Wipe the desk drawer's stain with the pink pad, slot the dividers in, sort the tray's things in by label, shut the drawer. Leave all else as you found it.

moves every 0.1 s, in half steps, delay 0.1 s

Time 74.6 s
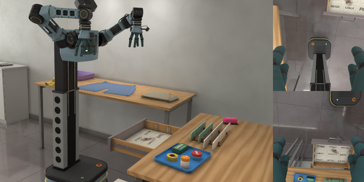C513 R429539664500600500543500590112t519434631i519566631m481566631r481434631e356486683 L504529746500600500457500410112t519566631i519434631m481434631r481566631e489488818

B533498480
B537498477
B541497474
B545497471
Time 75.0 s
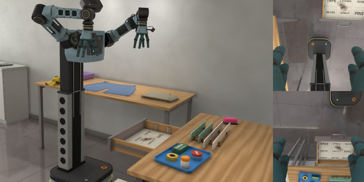C513 R434539655500600500549500587112t519434631i519566631m481566631r481434631e362486678 L514529732500600500451500413112t519566631i519434631m481434631r481566631e503488804

B549496468
B552496466
B555496465
B557496464
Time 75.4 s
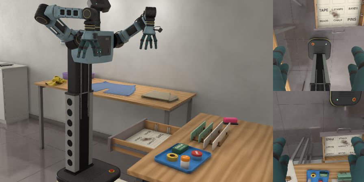C513 R438539642500600500556500583112t519434631i519566631m481566631r481434631e367486673 L524529713500600500444500417112t519566631i519434631m481434631r481566631e518488788

B558496463
B559496462
B560496461
B560495461
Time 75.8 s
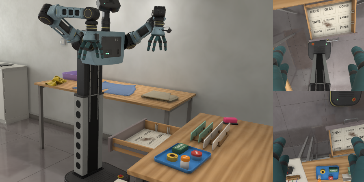C513 R442539626500600500564500576112t519434631i519566631m481566631r481434631e375486663 L536529686500600500436500424112t519566631i519434631m481434631r481566631e538488762

B559495462
B558495463
B557496464
B555496465
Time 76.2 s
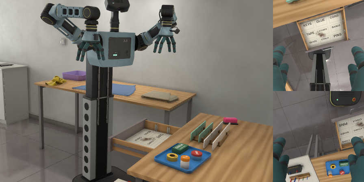C513 R445539605500600500574500568112t519434631i519566631m481566631r481434631e384486651 L545529653500600500426500432112t519566631i519434631m481434631r481566631e558488725

B552497467
B549497469
B545497471
B541497473
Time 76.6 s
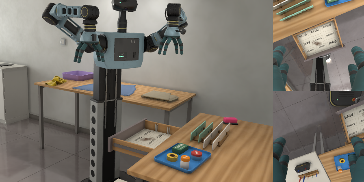C513 R445539590500600500580500560112t519434631i519566631m481566631r481434631e389486641 L550529628500600500420500440112t519566631i519434631m481434631r481566631e570487699

B537497476
B533498479
B528499482
B522499485
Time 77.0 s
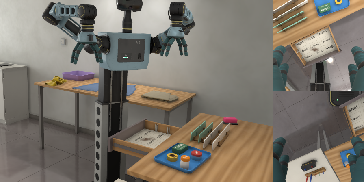C513 R444539580500600500584500555112t519434631i519566631m481566631r481434631e391486636 L551529612500600500417500445112t519566631i519434631m481434631r481566631e574487684

B517499489
B512499493
hold
hold
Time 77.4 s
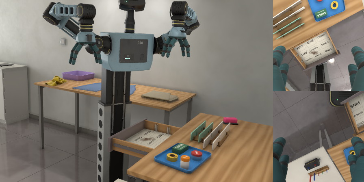C513 R444539575500600500585500552112t519434631i519566631m481566631r481434631e392486632 L551529602500600500415500448112t519566631i519434631m481434631r481566631e578487674

hold
hold
hold
hold
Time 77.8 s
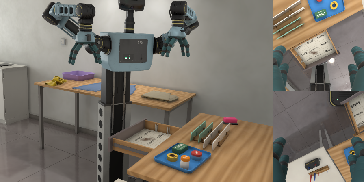C513 R443539575500600500585500552112t519434631i519566631m481566631r481434631e392486632 L551529603500600500415500448112t519566631i519434631m481434631r481566631e577488674

hold
hold
hold
L504500508t500499500i500501500m500501500r500499500
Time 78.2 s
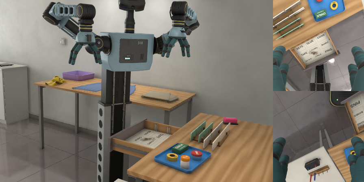C513 R444539575500600500585500552112t519434631i519566631m481566631r481434631e392486632 L551529602500600500415500448112t519566631i519434631m481434631r481566631e577488673

L517514520500496500500t500488500i500512500m500512500r500488500
L537532534500490500500
L560552553500484500500t500489500i500511500m500511500r500489500
L578566569500478500500t500489500i500511500m500511500r500489500
